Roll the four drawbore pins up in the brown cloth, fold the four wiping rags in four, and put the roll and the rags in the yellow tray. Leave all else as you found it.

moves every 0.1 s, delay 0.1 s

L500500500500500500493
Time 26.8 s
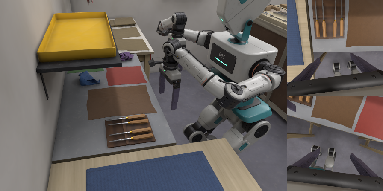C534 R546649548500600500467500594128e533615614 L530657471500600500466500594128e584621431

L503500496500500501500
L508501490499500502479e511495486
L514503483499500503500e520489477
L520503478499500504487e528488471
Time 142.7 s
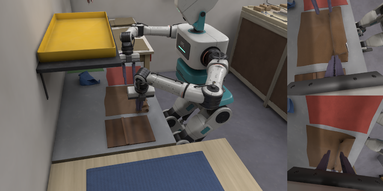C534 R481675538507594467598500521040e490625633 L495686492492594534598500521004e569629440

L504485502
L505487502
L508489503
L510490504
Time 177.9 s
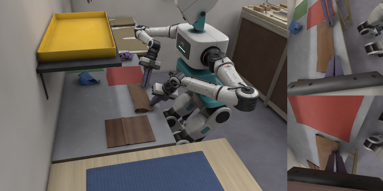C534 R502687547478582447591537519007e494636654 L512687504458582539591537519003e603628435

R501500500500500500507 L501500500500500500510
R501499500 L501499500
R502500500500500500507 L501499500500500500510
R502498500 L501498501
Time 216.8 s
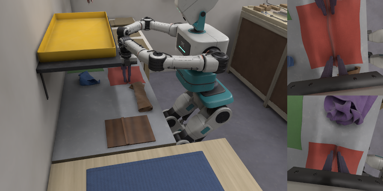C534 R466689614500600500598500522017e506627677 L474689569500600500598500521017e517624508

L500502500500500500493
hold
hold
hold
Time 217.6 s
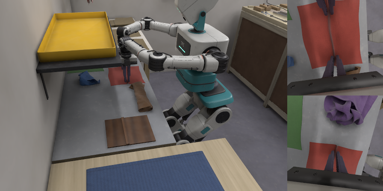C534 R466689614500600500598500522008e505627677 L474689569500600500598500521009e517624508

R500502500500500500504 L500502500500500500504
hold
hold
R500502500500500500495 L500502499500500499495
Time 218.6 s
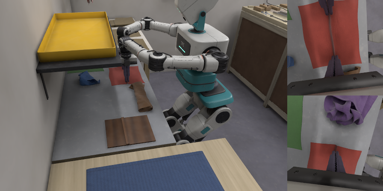C534 R466689614500600500598500522002e506627677 L474689569500600500598500521002e517624508

hold
R499496500499500501500 L499496500499500502500
R499490500499500503500 L499490500499500503500
R497482500499500504500 L497482499499500504500e501485498
R495477499499501505500 L496478499499500505500
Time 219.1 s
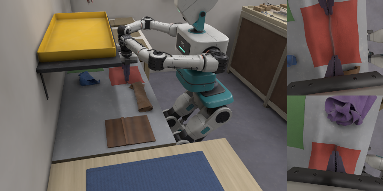C534 R465686614497600499598503522002e506627678 L474686569497600499598503521002e518623508

R493477499499500506500 L495477500499500506500
R493478500499500506500 L494478500499500506500
R491479500498500507500 L492479500499500508500
R489480500497500509500 L490480500498500510500
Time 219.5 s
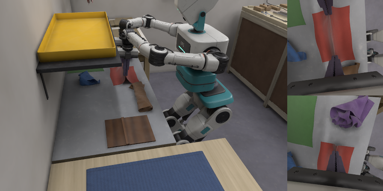C534 R462676613488599497597512521002e507624679 L471676569488599498597512521002e518616507

R487480500497499511500 L488480501498500511500
R485480500496499512500 L486481501499501512500
R482482499496500513500 L483481500499501513500
R480482500495500513500 L481482499499500513500
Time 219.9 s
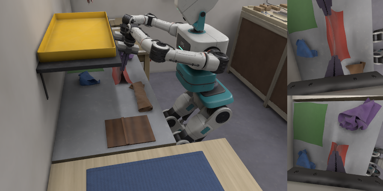C534 R456668613472596492593529521002e510622682 L466668569471596496593530520002e519610506

R478482500495499513500 L479482500499500514500
R478483501496499512500e508497508 L478484500499501513500
R482487500497500510500 L482487499499501510500
R487491500498500507500 L487491500499500507500
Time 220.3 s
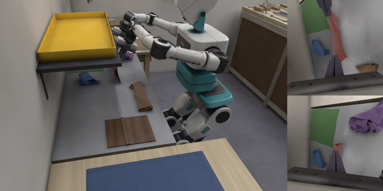C534 R447660613455588486586547519002e513621685 L456660569453588494586547519002e520606505

R493497500 L493496500500500504500
R498499501499500501500
hold
hold
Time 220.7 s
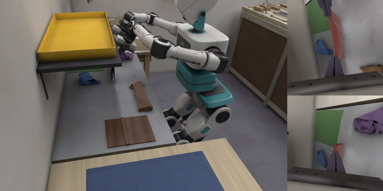C534 R444658613451586484584551518002e514621686 L454659569449586495584551518002e520605505

hold
hold
hold
hold
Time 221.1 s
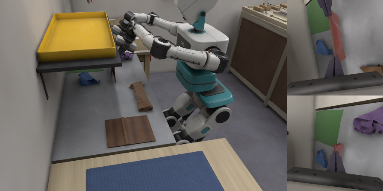C534 R445658613451586484584551518002e514621687 L454659569449586495584551518002e520606505

hold
hold
hold
R503503500500500501500 L503503501500500501500
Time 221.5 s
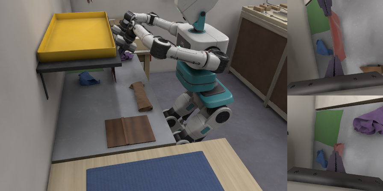C534 R445658613451586484584551518002e514621687 L454659569449586495584551518002e520606505

R507506501 L507506501
R510509503499499501500 L510509502500501502500
R512511503498499501500 L513511502e501500494
R513512503498499502500 L514512502500500502500
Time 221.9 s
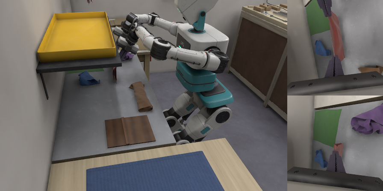C534 R448661614450585482583553518002e517622689 L457662570447585495583553518002e520606504

R514512503 L513511502501500502500
R514512503499500501500 L513513503
R513513503499500501500 L514513503500501501500
R513513503499499501500 L514513503500501502500
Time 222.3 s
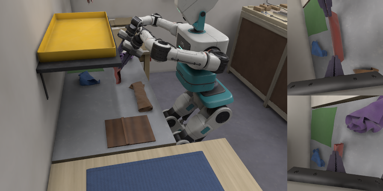C534 R454667615448583481581555518002e522624693 L463667571445583496582555518002e520607502

R514513503498499501500 L513512502
R514513503 L513513502
R514513503499499500500 L514514503501500500500
R513513503499499499500 L514514503
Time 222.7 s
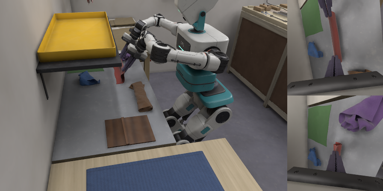C534 R460673616447582478580557517002e529626697 L469673573443582497581556518002e520609501

R513513503499499499500 L514513502
R513514504499499500500 L514513502500501500500
R514514504 L514514503
R514513503499499500500 L513514503500500501500e499503502
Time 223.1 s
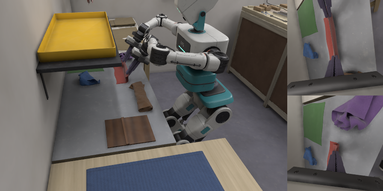C534 R466679618448582476581557518002e535627700 L475679574443582499581556518002e520612501

R513514503498499500500 L513514502500500501500e499503503
R513514503 L513514502e499504502
R513514503499500500500 L513514503
R510511503499499500500 L511511502500501500500
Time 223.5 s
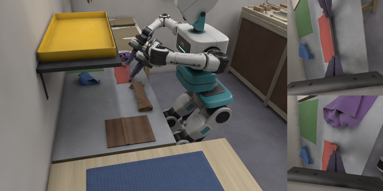C534 R471684619448581474580557518002e541627703 L480684575442581499580557518002e519614502

R507507502 L507507501
R503503501 L504504500501500500500
hold
hold
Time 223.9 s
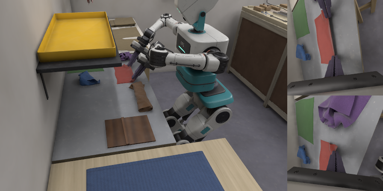C534 R474687620448581472580557518002e545627704 L484687576442581500580557517002e519616503

hold
R499500500500500500510 L499500499500500500510
R499500500500500499508 L498500499500500499508
R498500500 L498500499
R498499501501501499512 L498499500500500499512
R499498500 L501500500500500498500
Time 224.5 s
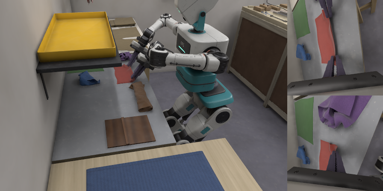C534 R474687620449581472581557518002e544627704 L483687576442582500580557518009e519616502

R501499500500500498506 L501499500500500498506
R502498500500499497500 L501498501500500497500
R503498500501500496503 L502497502500500496509
R505497502501500495500 L505497503500499495500
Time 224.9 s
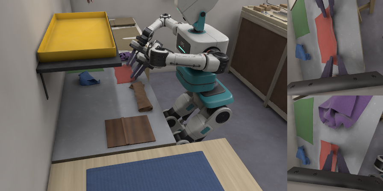C534 R474686620451583473582554518018e543627704 L483686575445583500582554518018e519616502

R509496504501500494500 L508497504500499493500
R509495504502499494500 L510495504500499492500
R507494502504497494505 L510493502501498492505
R503491499506494495500 L509488498502497493500
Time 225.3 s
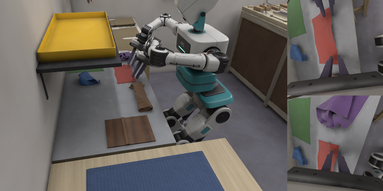C534 R476685621457587475586548519020e542627703 L486685577452588500586547519021e519615503

R499488497507491497500 L508483493503496493500
R497487495508489498500 L509479488503496492500
R496487494509489499505 L509478484503496492505
R496490492509489499500e475494487 L510479482503496492500e503498489
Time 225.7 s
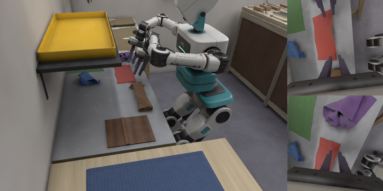C534 R477680620466592479585539535025e534627700 L490678574464593501590535525026e520613499

R495493492508489499500 L511482481503495492500e506493481
R495497493508487500500 L511486480503495494500
R496499492508484502500 L511488478502494495500
R496500491507482503500 L511489477501494495500
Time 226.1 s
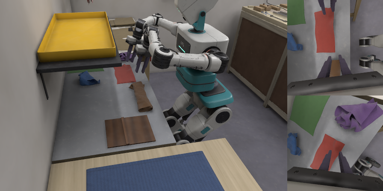C534 R475677617470594485577533554030e525625695 L495670566474596503591524533031e523611489

R495500491507482503504 L511489475501494496500
R495501491507483502500 L513490473501493496500
R496500490507483502505 L513490471502493495503
R496501489507482503500 L514491469502494495500
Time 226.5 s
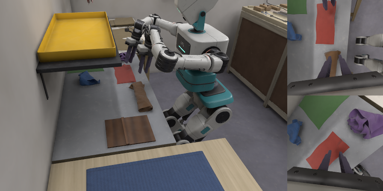C534 R473677613470595488558528576034e519625691 L500665555479598503589517542031e527610479

R496501489507482503500 L515492466501494495500
R496501489507483503500 L515492464501494495500e521499470
R495501488507483503503 L515492463501494495500e524499469
R495501487507482502500 L516493461501493496500
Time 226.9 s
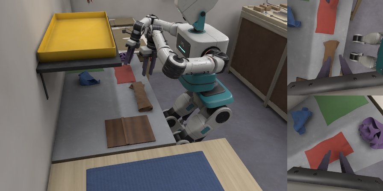C534 R471677608469595490534521592035e514625686 L507661540486599505586510551034e535610466

R495501487507482502500 L516494459501493496500
R496502486507483503500 L517495457501494495500
R496502486507483503503 L518496455502494495500
R496502486507482503500e490494487 L519497453502494495500
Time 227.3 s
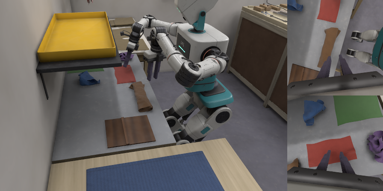C534 R469678602468595492508511599038e508624680 L514658522492599506580503559034e548612452

R496502486506483503500e491494487 L518498454501494495500
R497503488505487502500e492498489 L515499462500495496500
R497502492504491501500e494502493 L510499473500497497500
R498501496502495501500e497501496 L505500487
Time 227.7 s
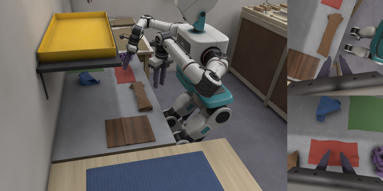C534 R468679596467594493483501599041e504623675 L522657503497600509575496566034e566616441

L501500496
hold
L500500500500499500500
hold
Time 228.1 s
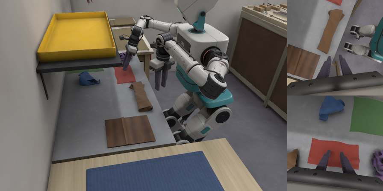C534 R467679595466594493478499598041e503623673 L523657500499600509574495567034e569617440

hold
R500503500
R500507500
R500511500
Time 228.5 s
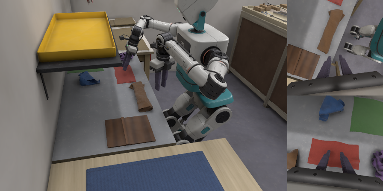C534 R467679595466594493479500598041e503623674 L523657500498600509574495567034e569617440

R500514500
R500514501
R500513501
R500511500
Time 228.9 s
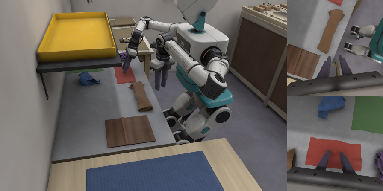C534 R467685595466594493479500598041e503625674 L523657500498600509574495567034e569617440

R500508500
R500504500
hold
hold
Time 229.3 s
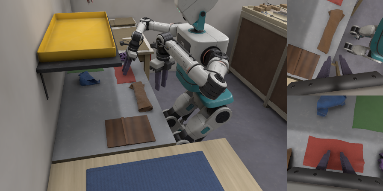C534 R467688595466594493479500598041e503627674 L523657500498600509574495567034e569617440

R500501500500500499492
hold
hold
hold
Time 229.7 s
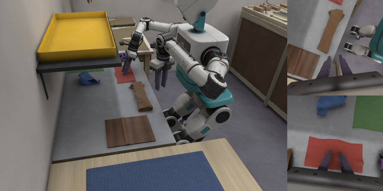C534 R467688595467594493479500598033e503627674 L523657500498600509574495567034e569617440

R500501500500500500495
hold
hold
hold
R500501500500500500493
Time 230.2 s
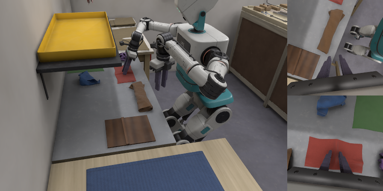C534 R467688595467594493479500598029e503627674 L523657500498600509574495567034e569617440

hold
hold
hold
R500501500500500500494
hold
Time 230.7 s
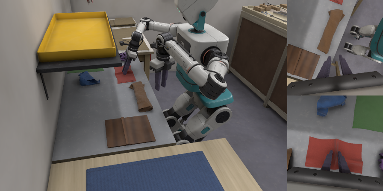C534 R467688595466594493479500598017e503627674 L523657500498600509574495567034e569617440

hold
hold
R500501500500500500494
hold
hold
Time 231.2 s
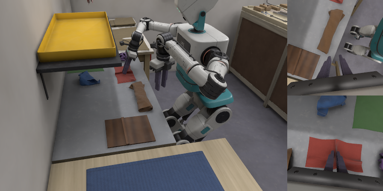C534 R467688595466594493478500598011e503627674 L523657500498600509574495567034e569617440

hold
R500502500500500500496
hold
R500501500500500499503
hold
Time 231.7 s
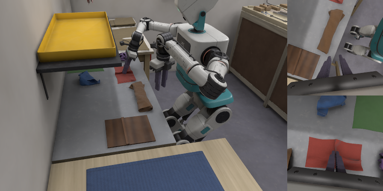C534 R467688595466594493479500598005e503627674 L523657500498600509574495567034e569617440

R500501500500500500495
hold
hold
hold
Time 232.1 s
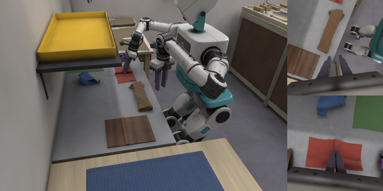C534 R467688595466594493479500598005e503627674 L523657500498600509574495567034e569617440

hold
hold
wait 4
R500501500500500497510
R500501500501500495517
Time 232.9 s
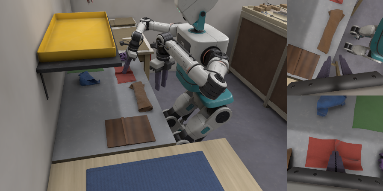C534 R467688595467594493479500598002e503627674 L523657500498600509574495567034e569617440

R500502500501500495500
R500501500501500495522
R501501500502500494500
R500501500502500494508
